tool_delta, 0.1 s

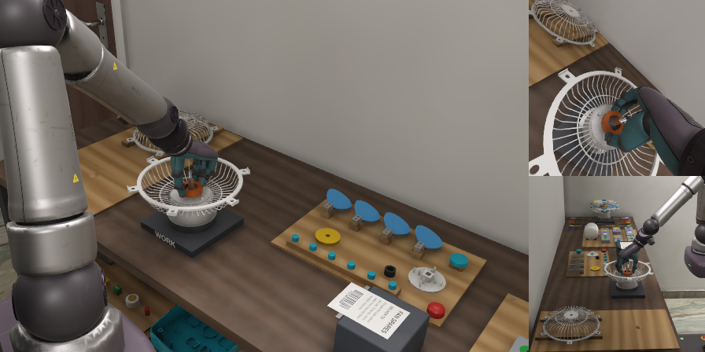R -137 643 1018, -2 100 1, 52 1 85, 38, tips 15 19 124, 24 72 125, 6 72 125, -10 43 56, -22 42 50. Base. Camera 751, 2 52 86, 100 -3 0

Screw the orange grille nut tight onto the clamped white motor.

R501502501499498531485t503523495i499490498m501490497r500500500l501499500 B500500500
